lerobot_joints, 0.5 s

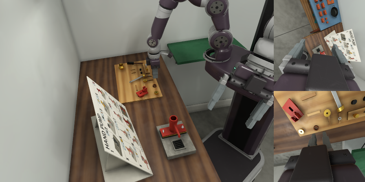R joints 52 15 40 104 2 21 -18, 261 -436 86, 1 1 -100, -58 -81 -2, 24. L joints -6 11 -5 103 0 41 36, 518 141 402, 51 -5 -86, 42 -86 30, 94. Torso joints 693. Base. Camera 909 292 815, -43 -62 -66, -77 63 -8
{"right_j1.pos": 51.6, "right_j2.pos": 15.3, "right_j3.pos": 40.0, "right_j4.pos": 104.3, "right_j5.pos": 2.3, "right_j6.pos": 20.8, "right_j7.pos": -18.3, "right_grip.pos": 25, "left_j1.pos": -5.9, "left_j2.pos": 10.6, "left_j3.pos": -5.5, "left_j4.pos": 103.3, "left_j5.pos": 0.1, "left_j6.pos": 41.0, "left_j7.pos": 35.5, "left_grip.pos": 100, "t1.pos": 693.4, "forward.pos": 0.0, "left.pos": 0.0, "turn_left.pos": 0.0}

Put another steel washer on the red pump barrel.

{"right_j1.pos": 62.8, "right_j2.pos": 28.7, "right_j3.pos": 37.4, "right_j4.pos": 90.8, "right_j5.pos": 0.0, "right_j6.pos": 23.0, "right_j7.pos": -32.8, "right_grip.pos": 25, "left_j1.pos": -5.8, "left_j2.pos": 10.6, "left_j3.pos": -5.5, "left_j4.pos": 103.2, "left_j5.pos": 0.1, "left_j6.pos": 41.1, "left_j7.pos": 35.5, "left_grip.pos": 100, "t1.pos": 693.4, "forward.pos": 0.1, "left.pos": 0.0, "turn_left.pos": 0.0}
